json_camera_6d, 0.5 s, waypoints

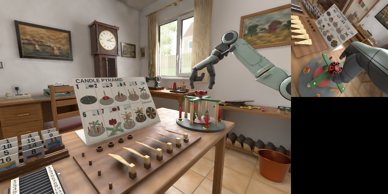R 303 -61 734, 1 99 16, -96 -4 29, 46, tips 19 12 149, 19 101 150, 8 52 89, -13 48 79. Camera 273, -1 -99 -16
{"arm": {"position": [0.303, -0.061, 0.734], "rotation": [-0.293, 0.155, -0.943, -0.956, -0.042, 0.290], "gripper": 0.046, "thumb": [0.019, 0.012, 0.149], "index": [0.019, 0.101, 0.150], "middle": [0.008, 0.052, 0.089], "ring": [-0.013, 0.048, 0.079]}}

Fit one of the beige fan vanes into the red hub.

{"arm": {"position": [0.246, -0.014, 0.652], "rotation": [0.064, 0.255, -0.965, -0.998, 0.014, -0.063], "gripper": 0.018, "thumb": [0.019, 0.031, 0.149], "index": [0.020, 0.083, 0.150], "middle": [0.008, 0.053, 0.089], "ring": [-0.013, 0.049, 0.079]}}
